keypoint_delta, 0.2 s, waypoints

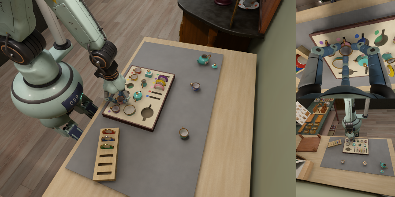R -180 622 469, 0 100 1, 88 0 47, 31, tips 0 -22 146, 20 12 146, -21 12 146. Base. Camera 682, -7 80 60, 100 8 0

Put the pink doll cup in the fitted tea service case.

R500505500513501507487501493t500507497i492495497m509495496
